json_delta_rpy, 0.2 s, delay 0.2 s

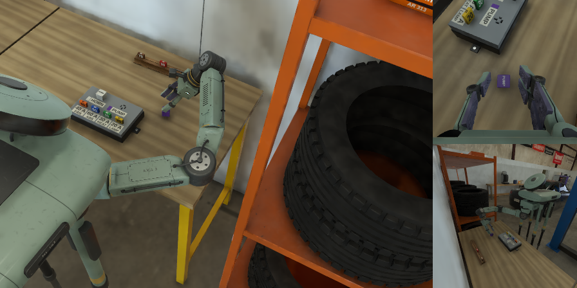R 704 -25 76, -26 53 -81, 90 43 0, 52. Base. Camera -201 -571 1234, 57 21 -80, 45 -89 9

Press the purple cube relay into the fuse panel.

{"arm": {"position": {"x": -0.5, "y": -0.1, "z": -2.1}, "rotation": {"roll": 0.0, "pitch": 0.0, "yaw": -0.2}}}
